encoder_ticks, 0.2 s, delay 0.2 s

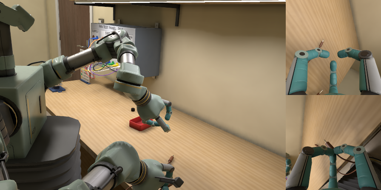R joints 100 68 -109 133 -140 47 44, 490 -206 76, 60 45 -66, -63 -24 -74, 1, tips 0 -6 131, 9 4 134, -8 4 134. L joints 117 2 -106 102 -141 117 93, 532 7 169, 60 32 -73, 58 45 68, 24, tips 0 20 133, 17 -10 133, -18 -10 133. Torso joints 239. Base. Camera 324 -762 533, 15 94 -31, 99 -14 5
3182,2827,812,3566,460,2578,2552,1,0,-6,131,9,4,134,-8,4,134,3377,2072,841,3213,443,3382,3106,24,0,20,133,17,-10,133,-18,-10,133,239,0,0,2048

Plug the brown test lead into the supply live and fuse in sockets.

3182,2826,812,3567,460,2579,2553,0,0,1,126,-5,-3,122,6,-4,122,3254,1981,795,3028,466,3401,3141,25,0,21,133,17,-10,133,-18,-10,133,239,0,0,2048
